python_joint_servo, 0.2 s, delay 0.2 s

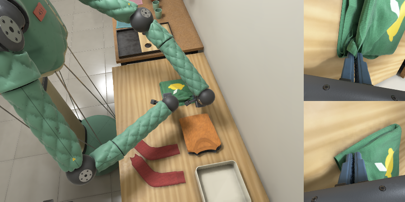R joints 10 33 -37 99 62 -66 29, 616 -131 37, 4 58 -82, 1 82 58, 4. L joints 62 -11 -108 40 64 -93 -116, 786 -126 35, -4 57 -82, -2 82 58, 4. Torso joints 930. Base. Camera 485 -799 1073, 3 56 -83, 99 -16 -6
right.servo_j([0.182, 0.579, -0.643, 1.726, 1.076, -1.150, 0.514])
right.gripper.move(0.004)
left.servo_j([1.074, -0.186, -1.889, 0.705, 1.109, -1.617, -2.029])
left.gripper.move(0.004)
torso.move(0.930)
base.move(0.000, 0.000, 0.000)

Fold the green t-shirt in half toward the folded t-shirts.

right.servo_j([0.190, 0.585, -0.655, 1.740, 1.035, -1.171, 0.548])
right.gripper.move(0.024)
left.servo_j([1.081, -0.163, -1.874, 0.747, 1.111, -1.596, -2.013])
left.gripper.move(0.024)
